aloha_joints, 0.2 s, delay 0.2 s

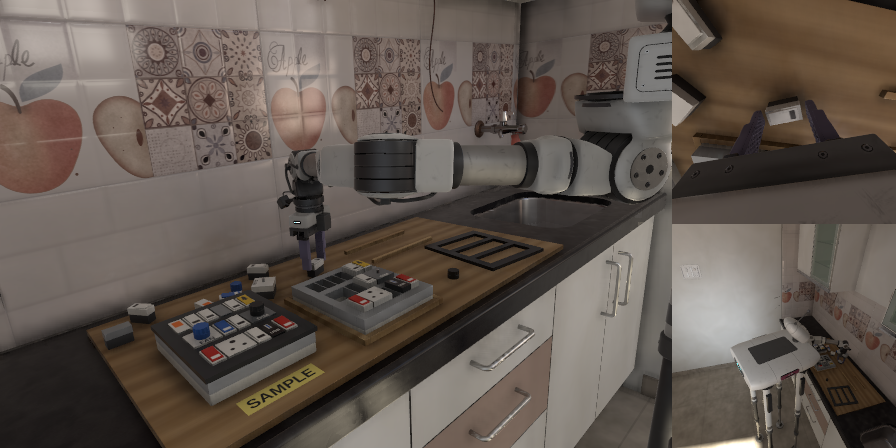R joints -46 95 97 85 84 84 -46, 817 36 867, -1 0 -100, 12 -99 0, 57. Torso joints 616. Base. Camera 223 790 1219, 55 -79 -27, -83 -55 -7
[-0.796, 1.661, 1.687, 1.481, 1.469, 1.470, -0.796, 0.52, 0.616, 0.000, 0.000, 0.000]

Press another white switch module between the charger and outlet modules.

[-0.796, 1.663, 1.685, 1.482, 1.468, 1.472, -0.796, 0.27, 0.616, 0.000, 0.000, 0.000]
